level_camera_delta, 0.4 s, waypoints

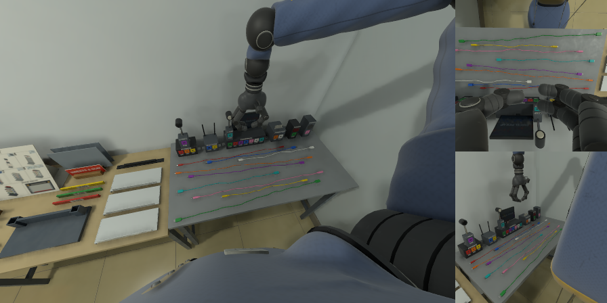R 94 458 523, 0 100 -1, -99 0 -16, 21, tips 0 -23 159, 15 21 160, -15 21 160. Base. Head -12 50. Camera 1618, 0 77 64, 100 0 0

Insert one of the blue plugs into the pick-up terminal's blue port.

R615595554502549500499t500500500i500501500m500501500 B500500500
